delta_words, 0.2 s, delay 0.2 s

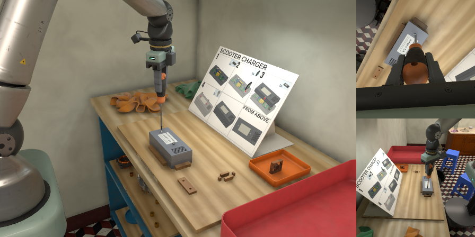R -53 356 931, 0 100 0, 38 0 92, 32. Camera 1391, 0 45 89, 100 -1 0

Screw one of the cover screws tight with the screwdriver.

R down 1 away 1 ccw 50 close 10
